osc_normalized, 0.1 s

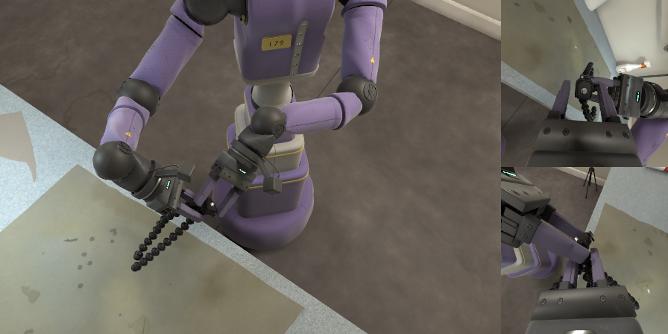R 436 -243 1089, 34 67 -66, 94 -32 15, 19. L 434 -218 1101, 58 -69 -43, -24 -65 72, 42. Camera 752 -214 1838, -46 9 -88, 18 98 1

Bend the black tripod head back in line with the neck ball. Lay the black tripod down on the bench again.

[0.000, 0.000, 0.000, 0.000, 0.000, 0.000, 1.00, -0.001, 0.003, 0.000, 0.000, 0.000, 0.000, -0.24]
